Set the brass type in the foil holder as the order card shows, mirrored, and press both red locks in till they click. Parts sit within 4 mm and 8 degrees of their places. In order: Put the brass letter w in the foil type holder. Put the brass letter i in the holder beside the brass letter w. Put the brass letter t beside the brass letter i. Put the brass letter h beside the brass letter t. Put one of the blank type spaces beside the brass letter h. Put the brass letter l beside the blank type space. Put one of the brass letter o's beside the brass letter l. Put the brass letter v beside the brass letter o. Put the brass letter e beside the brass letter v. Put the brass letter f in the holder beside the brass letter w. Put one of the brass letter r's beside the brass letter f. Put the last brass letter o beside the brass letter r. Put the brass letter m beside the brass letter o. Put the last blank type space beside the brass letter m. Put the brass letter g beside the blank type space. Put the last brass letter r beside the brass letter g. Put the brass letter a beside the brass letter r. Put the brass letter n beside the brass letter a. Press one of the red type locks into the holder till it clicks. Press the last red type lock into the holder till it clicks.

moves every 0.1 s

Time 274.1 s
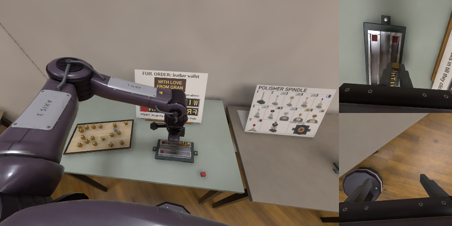C549 R664644241500600500582500443110e580622229 L505644332501599514511486598016e436547323 E511549

hold
hold
L499506499
L499512499
L499511499501501500500
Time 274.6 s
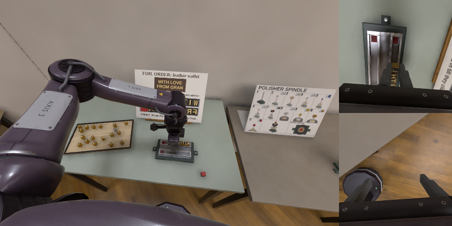C549 R664644241500600500582500443110e580622229 L505647332501599514511486598016e437548323 E511549

L499506498
L499503497500500500500
L499502496
L499502498496500500500
L500504499492500501500
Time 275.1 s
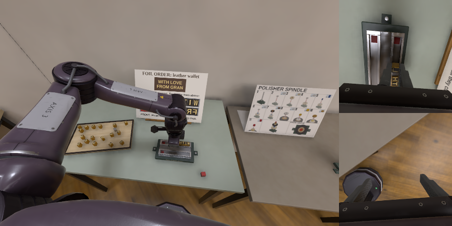C549 R664644241500600500582500443110e580622229 L505649332501599512511488599016e437550323 E511549

L501506500491500501500
L501505500492500501500
L500502500495500500500
hold
hold
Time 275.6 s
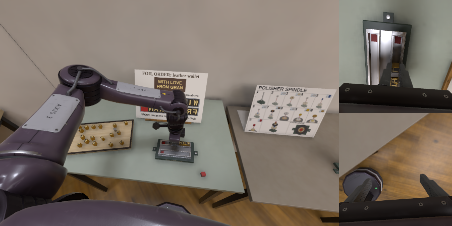C549 R664644241500600500582500443110e580622229 L506651332500600500511500599016e439552323 E511549

L499500500500500500510
L499500500500500500508
hold
hold
L499497499
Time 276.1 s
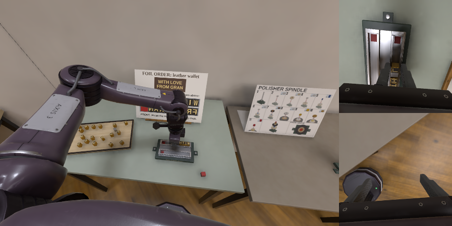C549 R664644241500600500582500443110e580622229 L506651332500600500511500599024e439552323 E511549

L498488498
L497480499e497486500
L490481501500501500500
L479488503500503500500
L464492507500505500500
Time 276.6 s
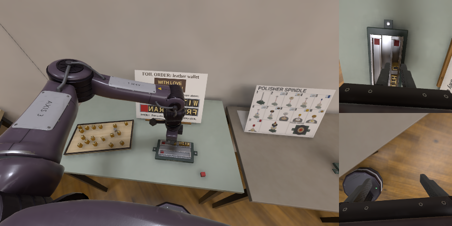C549 R664645241500600500582501443110e580622229 L502645333500600500513500599024e434547322 E511549

L452495509500506500500
L443497511500507500500
L438499512500508500500e453493482
L437500512500508500500e456494479
L438499512500508500500e457497476
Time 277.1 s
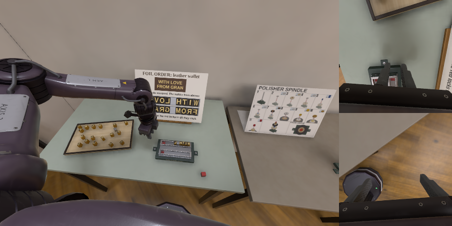C549 R664644241500600500582500443110e581622229 L472643340500600501527499596024e409544314 E511549

L437499512500508500500e461497474
L436500512500508501500
L436500513500508501500
L436500513500509500500
L436500512500509500500
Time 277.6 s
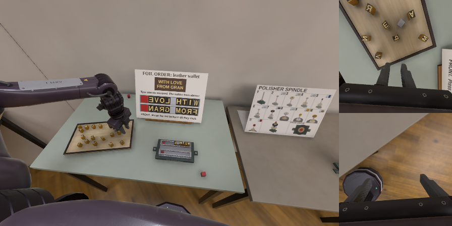C549 R664644241500600500582500443110e581621229 L437643348500600500542500591024e390544299 E511549

L436500512500508501500
L437499512500508501500e489499485
L438499512500509500500
L437498513500509500500
L437499512500508501500
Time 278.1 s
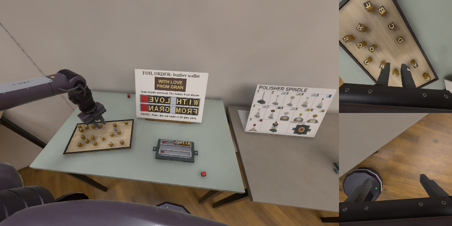C549 R664643241500600500582500443110e581621229 L402642355501600500556500583024e383544290 E511549

L437500512500508501500
L438500512500508500500
L443502512501508500500e508508513
L450505510501507501500e513511517
L462510507500505501500e515513520
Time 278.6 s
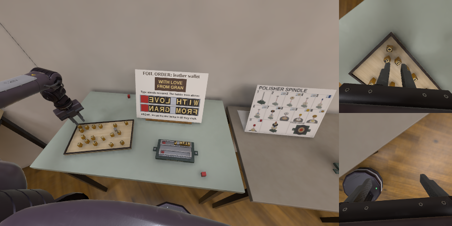C549 R664644241500600500582500443110e581622229 L370644362501600499567500574024e386548294 E511549

L475513505500504501500e515515518
L487509502e510511511
Le504504504
hold
hold
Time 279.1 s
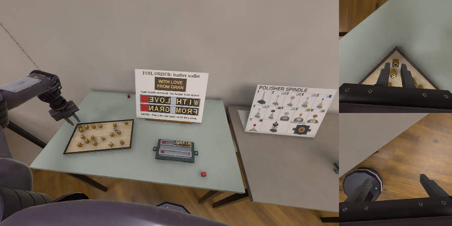C549 R664643241500600500582500443110e581621229 L363648363500600499570501571024e389552298 E511549

hold
hold
L502499499
hold
hold
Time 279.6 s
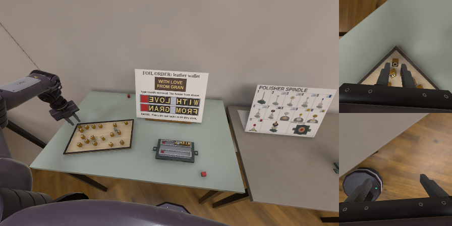C549 R664643241500600500582500443110e581621229 L363647364500600499570501572024e389552298 E511549

L501499498
hold
hold
L501508499501500500500
L501516499
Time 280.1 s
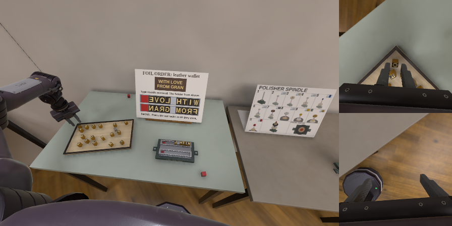C549 R664643241500600500582500443110e581621229 L364650363500600500570500572024e389552298 E511549

L500517499
L500514499
L500508498
hold
hold
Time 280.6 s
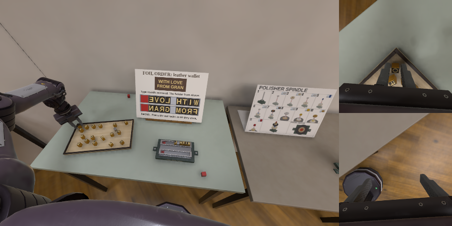C549 R664643241500600500582500443110e581621229 L364655363500600500570500572024e390555299 E511549

L501498499501499500476
hold
L500499499500500500500
hold
hold
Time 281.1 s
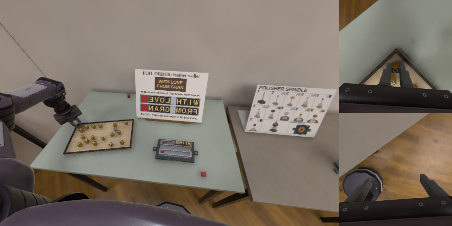C549 R664643241500600500582500443110e581621229 L364655363500600500569500572016e390555299 E511549

hold
hold
hold
L501492499
L501485499
L500478498
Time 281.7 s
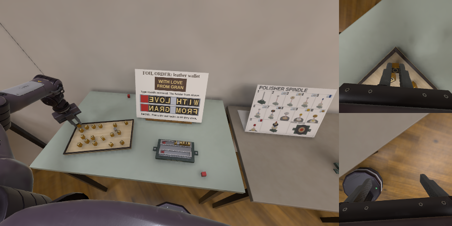C549 R664643241500600500582500443110e581621229 L364651363500600501569500572016e389554298 E511549

L502474497
L510475496500499499500
L520479494500497499500
L534485492499495500500
L545490489499494500500
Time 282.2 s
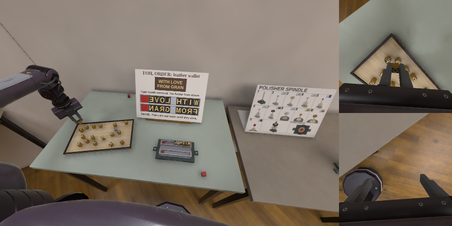C549 R664643241500600500582500443110e581621229 L375641361500600500565500576016e384548292 E511549

L554494487500493500500
L560497486500492500500e497497494
L562499485499492500500
L562500485499492499500
L561500485500492499500
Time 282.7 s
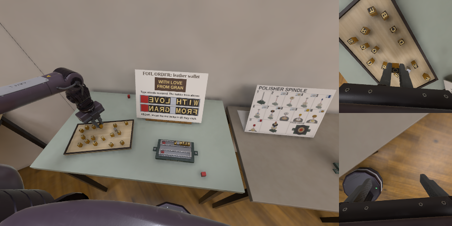C549 R664644241500600500582500443110e581622229 L407640354500600500553500585016e381548288 E511549

L561499486500492500500
L561500485500492500500e514497519
L561500485500491499500
L561499486500491499500
L560499485500492499500
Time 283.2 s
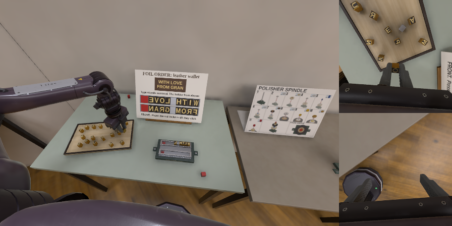C549 R664644241500600500582500443110e581622229 L441641346500600500539500592016e388548298 E511549

L560499486500492499500e529500528
L560499486500491500500e533499530
L560499485500492500500e538493530
L561499486501492499500e545486529
L560499486503492499500e549489526
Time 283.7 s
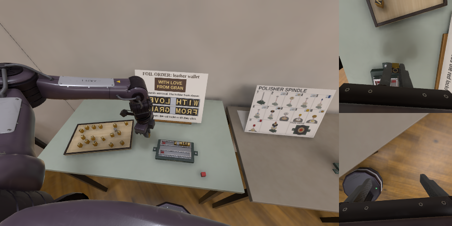C549 R664645241500600500582500443110e580622229 L475641338500600501524499597016e407545313 E511549

L559499487505492499500e548497522
L554501488506492499500e544501517
L547504490506493498500
L535507493506495498500
L524508495505496498500
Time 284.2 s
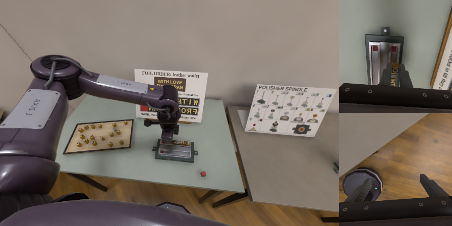C549 R664644241500600500582500443110e580621229 L500642333501599512512488599016e430545322 E511549

L511505497503498499500
hold
hold
hold
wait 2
L498499500
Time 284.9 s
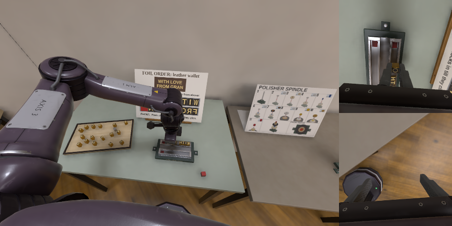C549 R664644241500600500582500443110e580621229 L502643333501599514511486598016e433546322 E511549

hold
hold
L498500499
hold
L499503499
L499509499
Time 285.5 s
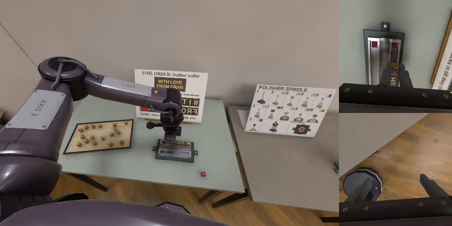C549 R664644241500600500582500443110e580621229 L502644333501599514511486598016e433546322 E511549

L499512499
L499509499
L499505498
L499502496
L500502496499500500500
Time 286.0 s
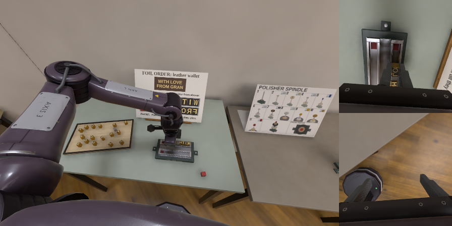C549 R664644241500600500582500443110e580621229 L502648332501599514511486598016e434549322 E511549

L500503499495500500500
L500504499491500501500
L501505500490500501500
L501504500493500500500
hold
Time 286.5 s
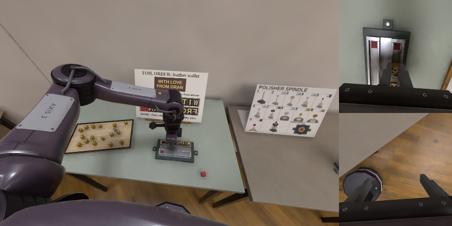C549 R664644241500600500582500443110e580621229 L503651332500600501511499599016e436551322 E511549

L499500500
L498500500500500500500
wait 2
L499500499500500500510
L499500499500500500508
hold
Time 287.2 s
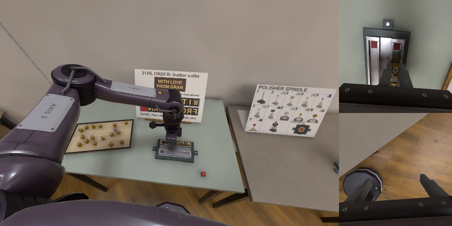C549 R664644241500600500582500443110e580621229 L503651333500600500511500599016e436551323 E511549

hold
hold
hold
L499493499
L499483499e500487500
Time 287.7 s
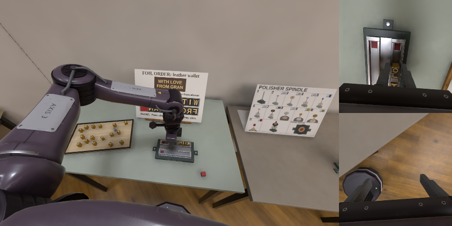C549 R664644241500600500582500443110e580621229 L502650333500600500511500599024e436551323 E511549

L494479500501501500500e495486499
L485485500500502500500e485491498
L473491500500503500500e477493495
Re501500500 L460493501500505500500
L450495501500507500500
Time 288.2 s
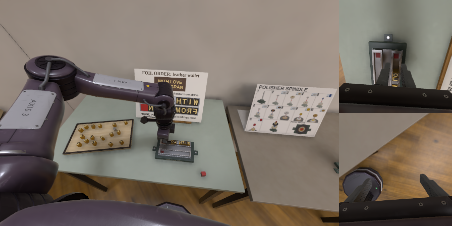C549 R664644241500600500582500443110e580621229 L491643333500600500516500599024e424545320 E511549

L444498502500508499500
L440501501500509500500
L440499502500509500500
L441499502500508501500
L440500501500508501500
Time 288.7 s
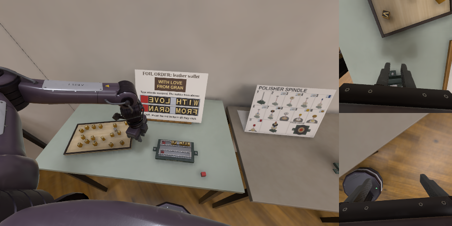C549 R664644241500600500582500443110e581621229 L460643335500600501532499595024e398544307 E511549

L443502501499508500500
L448504501499508500500
L457508501500506500500e483502479
L470513501501504501500
L482512500500503501500
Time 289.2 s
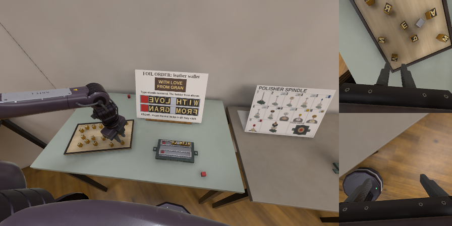C549 R664644241500600500582500443110e581622229 L435647336500600500544500590024e385546293 E511549

hold
hold
L500499499
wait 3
L500500499
hold
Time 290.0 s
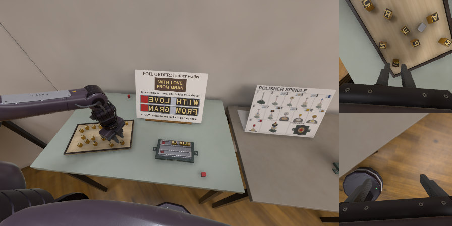C549 R664644241500600500582500443110e581622229 L434648336500600500545500589024e384547292 E511549

hold
L500508499501501500500
L500516500
L500518500500501499500e502510504
L500514500e503510504
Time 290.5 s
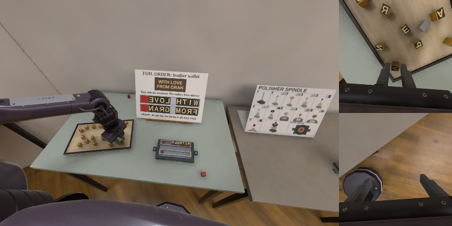C549 R664644241500600500582500443110e581621229 L434655336500600500546500589024e385549293 E511549

L499508499e501505502
hold
hold
L500499498500500500476
hold
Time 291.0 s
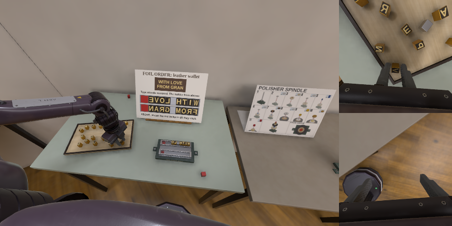C549 R664644241500600500582500443110e581622229 L434656336500600500546500589024e385550293 E511549

hold
hold
hold
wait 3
L500493499
L500485499
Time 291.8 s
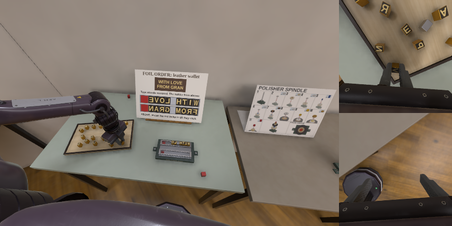C549 R664644241500600500582500443110e581622229 L434655336500600500546500589016e385550293 E511549

L500478499
L501475499
L507476499500498500500
L517480499500497500500
L530485498500495501500
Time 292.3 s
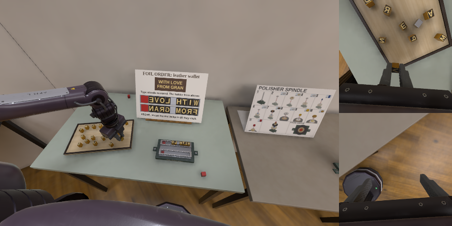C549 R664644241500600500582500443110e581622229 L438643336501600500544499590016e384547292 E511549

L541490497500494500500
L549495496500493500500e530494532
L553498496500491500500e535495534
L554499496500491500500e539498533
L554500495500491499500e542501530
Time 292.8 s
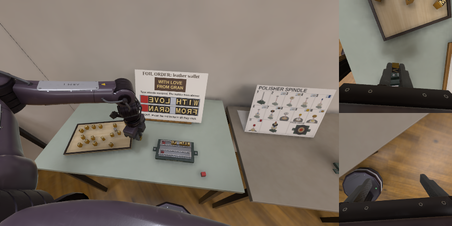C549 R664644241500600500582500443110e581622229 L464640334500600500530500595016e400545309 E511549

L554500496503491499500e542502526
L554499497505492499500e544503523
L550501498506492499500e542504519
L544503499506493498500e538504514
L532507499506495498500
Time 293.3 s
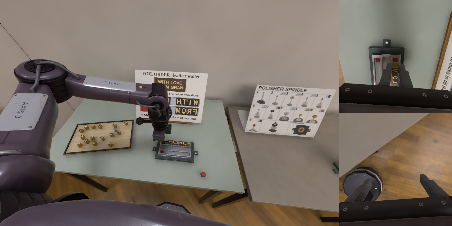C549 R664644241500600500582500443110e580621229 L492641333501600508515492599016e423546320 E511549

L521508499506496498500
L510505499
hold
hold
hold
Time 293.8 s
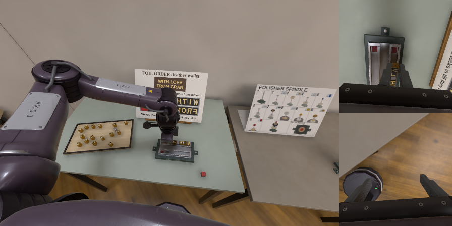C549 R664643241500600500582500443110e581621229 L498643333502599514511486598016e429548321 E511549

hold
hold
L499506500501500500500
L499512500
L499511499
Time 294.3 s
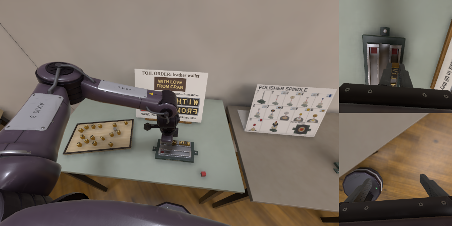C549 R664643241500600500582500443110e581621229 L498647333502599514511486598016e429549322 E511549

L499506499500500500500
L499503497
L499502496
L500502498496500500500
L500504499492500501500
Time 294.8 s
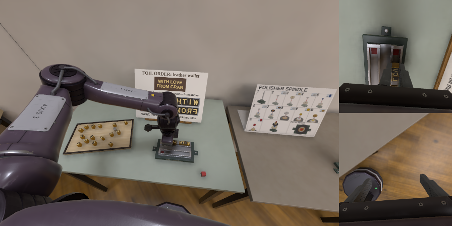C549 R664643241500600500582500443110e581621229 L499649333501599510511490599016e430551322 E511549

L501505500491500501500
L501505500492500501500
L500503500495500500500
hold
hold
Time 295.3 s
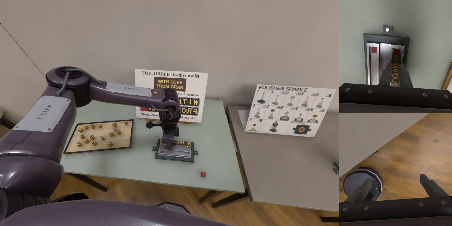C549 R664643241500600500582500443110e581621229 L499650333500600500511500599016e432552322 E511549

hold
L499500500500500500510
L499500500500500500508
hold
hold
L499498499
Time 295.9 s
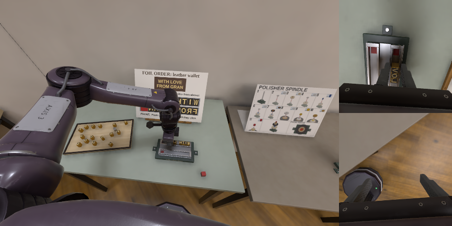C549 R664643241500600500582500443110e581621229 L499651333500600500511500599024e432552322 E511549

L499488498
L497479499
L490481501500504500500
L480487503500508500500e485488497
Re500497500 L466492505500512500500
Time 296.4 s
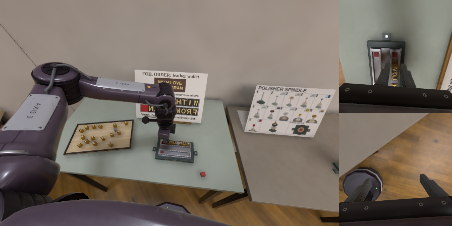C549 R664645241500600500582501443110e580622229 L493645334500600500519500598024e427550321 E511549

L455496508500517500500e465492489
L446498509500521500500e459492484
L442497511501522500500e458490480
L440500510500523500500
L440500510500524500500
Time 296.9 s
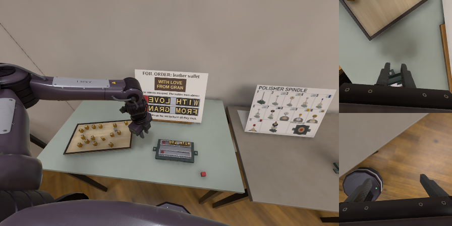C549 R664644241500600500582500443110e581622229 L464643340501600501557499582024e405544311 E511549

L440500510500523500500
L440500511500523501500
L440499511500524501500e474498475
L441500510500524500500e478498476
L445503509500522500500e483500480
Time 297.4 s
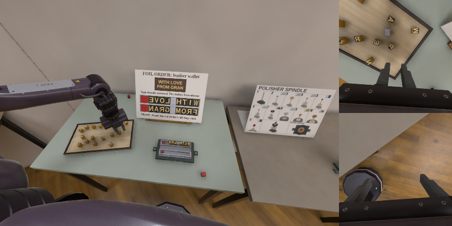C549 R664644241500600500582500443110e581621229 L431643347501600500587499550024e388544296 E511549

L451506508500519501500
L463510507500514501500
L476513504500510500500e497509497
L488509501e499508499
L496502499501501501500
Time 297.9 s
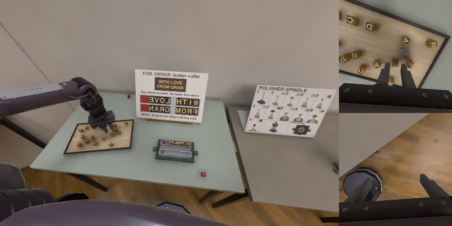C549 R664644241500600500582500443110e581621229 L417648350501600500595500532024e384547291 E511549

hold
hold
L501508499500500500500
L501517498
L500518498
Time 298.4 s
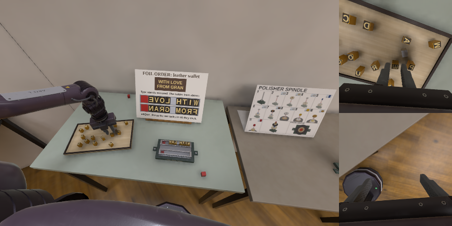C549 R664644241500600500582500443110e581621229 L417653349500600500595500532024e384548292 E511549

L500514499
L500507499
L500502499
hold
L500499499500501500476
hold
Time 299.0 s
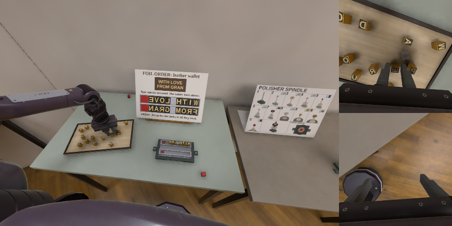C549 R664644241500600500582500443110e581621229 L417656349500600500595500532024e385549293 E511549

L499499499500500500500
hold
hold
hold
hold
hold
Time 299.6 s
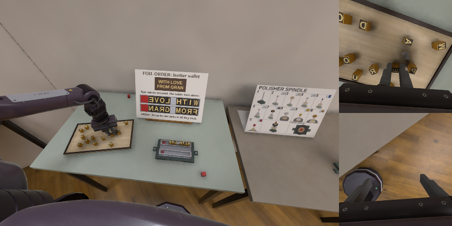C549 R664644241500600500582500443110e581621229 L417656349500600500595500532016e385549293 E511549

L500493499
L500485499
L500478499
L502474498
L508476497500497500500
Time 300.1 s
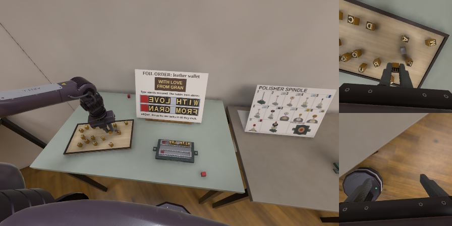C549 R664644241500600500582500443110e581621229 L418646349500600500595500532016e383547291 E511549

L517480496500492500500
L530485493500487500500
L542490491500483500500
L550495489499480500500e517495522
L554498488500478500500e521495525
